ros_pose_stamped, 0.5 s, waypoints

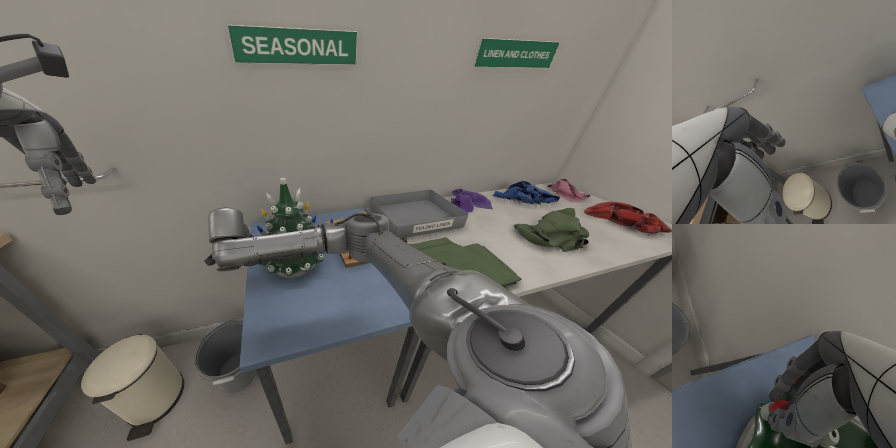R 737 -187 94, -4 -44 -89, 99 7 -8, 5, tips 17 39 134, 26 61 135, 6 58 135, -11 45 64. L 629 73 443, 0 0 -100, -100 0 0, 104, tips 9 10 133, 25 -112 135, 6 -113 135, -11 -113 131. Base. Head -37 33. Camera 128 -54 590, 66 -51 -55, -61 -80 0
right_pose: {position: {x: 0.7373, y: -0.1865, z: 0.0943}, orientation: {x: 0.658, y: 0.717, z: -0.183, w: 0.138}}
right_gripper: {position: 0.0051}
right_thumb: {thumb_x: 0.0166, thumb_y: 0.0386, thumb_z: 0.1340}
right_index: {index_x: 0.0260, index_y: 0.0613, index_z: 0.1350}
right_middle: {middle_x: 0.0063, middle_y: 0.0585, middle_z: 0.1351}
right_ring: {ring_x: -0.0109, ring_y: 0.0449, ring_z: 0.0641}
left_pose: {position: {x: 0.6285, y: 0.0731, z: 0.4434}, orientation: {x: 0.707, y: -0.707, z: -0.001, w: 0.000}}
left_gripper: {position: 0.1037}
left_thumb: {thumb_x: 0.0088, thumb_y: 0.0099, thumb_z: 0.1331}
left_index: {index_x: 0.0249, index_y: -0.1125, index_z: 0.1348}
left_middle: {middle_x: 0.0065, middle_y: -0.1126, middle_z: 0.1353}
left_ring: {ring_x: -0.0114, ring_y: -0.1132, ring_z: 0.1313}
base: {forward: 0.0000, left: 0.0000, turn_left: 0.000}
head: {pan: -0.652, tilt: 0.575}

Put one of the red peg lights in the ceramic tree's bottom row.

right_pose: {position: {x: 0.7372, y: -0.1868, z: 0.0944}, orientation: {x: 0.658, y: 0.717, z: -0.183, w: 0.139}}
right_gripper: {position: 0.0116}
right_thumb: {thumb_x: 0.0159, thumb_y: 0.0338, thumb_z: 0.1342}
right_index: {index_x: 0.0260, index_y: 0.0655, index_z: 0.1352}
right_middle: {middle_x: 0.0063, middle_y: 0.0637, middle_z: 0.1353}
right_ring: {ring_x: -0.0109, ring_y: 0.0449, ring_z: 0.0640}
left_pose: {position: {x: 0.6284, y: 0.0731, z: 0.4435}, orientation: {x: 0.707, y: -0.707, z: -0.001, w: 0.000}}
base: {forward: 0.0001, left: 0.0000, turn_left: 0.000}
